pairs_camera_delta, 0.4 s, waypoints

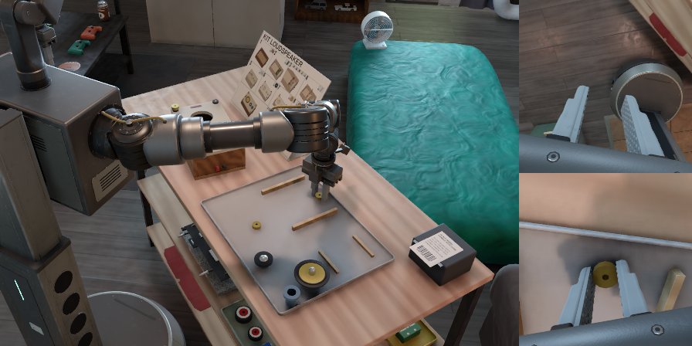R 180 64 1601, 0 77 64, 77 41 -49, 24. L -698 -363 1744, -1 77 64, 87 33 -38, 36. Base. Camera 1892, 1 -77 -64

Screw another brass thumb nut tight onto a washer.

R: position x=+0 y=-19 z=-16 rotation rx=+0.1 ry=+0.1 rz=+0.0 grip=-7 | L: position x=+0 y=+0 z=+0 | base forward=+0 left=+0 turn_left=+0.0
